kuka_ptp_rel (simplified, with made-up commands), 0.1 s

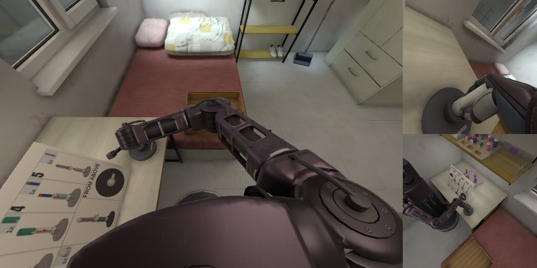R joints 67 -5 -96 91 28 -76 80, 428 207 839, 3 3 -100, 92 40 4, 21, tips 13 23 104, 17 57 105, 3 56 105, -10 51 102, -24 52 92. Torso joints 652. Base. Camera 111 -17 1357, 49 -10 -87, -20 -98 0

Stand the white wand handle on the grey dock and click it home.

PTP_REL {A1 0.06, A2 0.22, A3 0.04, A4 0.34, A5 0.00, A6 -0.11, A7 0.02}
GRIP(6.1)
